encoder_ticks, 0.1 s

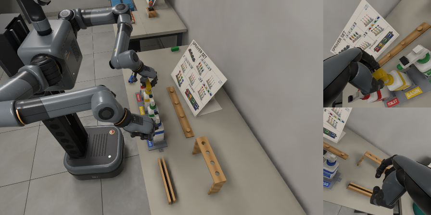R joints 98 128 -98 126 92 -52 20, 472 -469 1085, -1 0 -100, 100 -1 -1, 11, tips 17 27 107, 26 65 109, 6 44 74, -13 40 67. L joints 93 26 -85 106 67 -99 109, 496 -80 981, -14 16 -98, -96 -25 10, 20, tips 16 -29 123, 25 -65 124, 6 -65 124, -13 -42 56. Torso joints 644. Base. Camera 505 -873 1720, 5 64 -76, 100 -8 0
3166,3506,935,3486,3096,1454,2277,11,17,27,107,26,65,109,6,44,74,-13,40,67,3106,2347,1085,3258,2807,925,3288,20,16,-29,123,25,-65,124,6,-65,124,-13,-42,56,644,0,0,2048

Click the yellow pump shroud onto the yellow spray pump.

3166,3506,935,3486,3096,1453,2277,11,17,27,107,25,65,109,6,44,74,-13,40,67,3102,2384,1054,3326,2736,965,3347,5,20,-56,113,24,-50,119,6,-52,119,-13,-42,56,643,0,0,2048
